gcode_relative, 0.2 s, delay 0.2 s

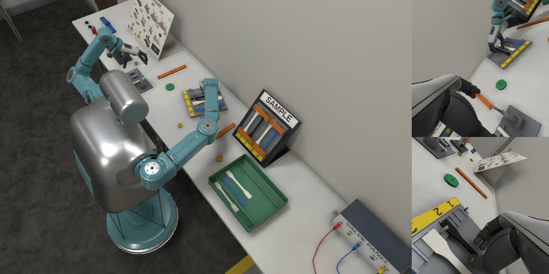R 618 135 40, 12 1 -99, 32 95 5, 20, tips 15 29 124, 21 64 125, 4 64 125. L 369 439 172, 0 0 -100, -94 34 0, 96, tips 15 12 123, 21 -106 124, 4 -106 125. Base. Camera -36 -774 1281, 33 45 -83, 81 -59 0

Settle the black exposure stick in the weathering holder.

T1 G91 G1 X0.5 Y0.1 Z-3.3 A0.0 B0.0 C0.0 S20.0
